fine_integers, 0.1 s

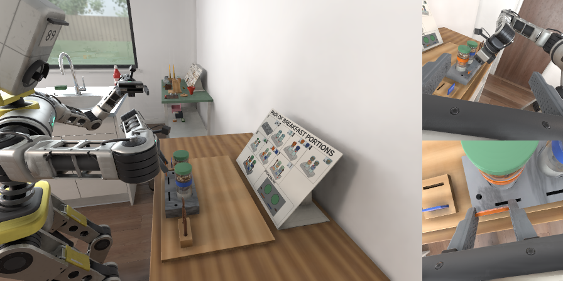R 423 -143 103, 41 -13 -90, -32 -95 0, 43. L 409 184 312, -8 -99 -7, -99 7 8, 110. Base. Camera 226 -802 544, 47 77 -44, 86 -51 2
42270,-14289,10339,29595,-4844,6718,4280,40875,18351,31180,12384,-12410,10622,11000,0,0,0

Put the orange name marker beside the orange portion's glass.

41944,-16421,9437,29573,-4862,6655,3051,40884,18335,31169,12393,-12412,10619,11000,-4,0,0
